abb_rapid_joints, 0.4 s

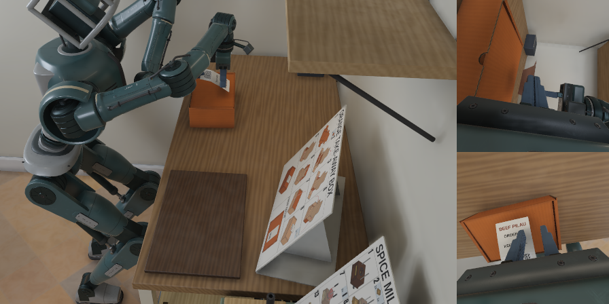R joints 107 -5 -90 60 -74 98 -109, 478 81 154, -1 0 -100, -7 -100 0, 30. L joints 129 -1 -123 133 -111 115 59, 398 124 157, 83 52 -18, 23 -3 97, 0. Torso joints 255. Base. Camera 423 -1293 968, 4 77 -63, 100 -5 1
T_ROB_R: MoveAbsJ [106.8,-5.1,-89.7,60.2,-74.2,97.7,-109.4], vmax, fine, tool0;
T_ROB_R: g_MoveTo 29.8;
T_ROB_L: MoveAbsJ [128.7,-0.8,-122.9,133.4,-111.0,115.0,58.7], vmax, fine, tool0;
T_ROB_L: g_MoveTo 0.3;
Set_torso [255.0];
Set_base [0.0,0.0,0.0];

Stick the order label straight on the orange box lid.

T_ROB_R: MoveAbsJ [106.9,-13.2,-89.7,50.1,-74.6,97.9,-111.5], vmax, fine, tool0;
T_ROB_L: MoveAbsJ [129.0,-2.1,-122.5,133.2,-109.2,114.8,60.0], vmax, fine, tool0;
T_ROB_L: g_MoveTo 0.0;
Set_base [0.0,0.1,0.0];
